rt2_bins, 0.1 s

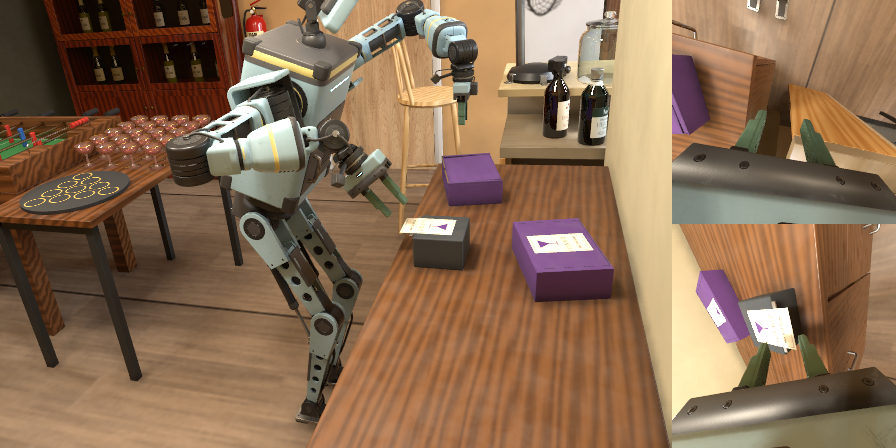R 397 -435 122, 64 0 -77, -77 0 -64, 40. L 466 247 123, 0 -2 -100, -1 100 -2, 48. Base. Camera 703 -1637 675, -32 85 -43, 95 31 -10

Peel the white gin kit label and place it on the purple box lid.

0 137 127 118 128 128 128 162 128 128 128 128 128 128 143 128 128 128
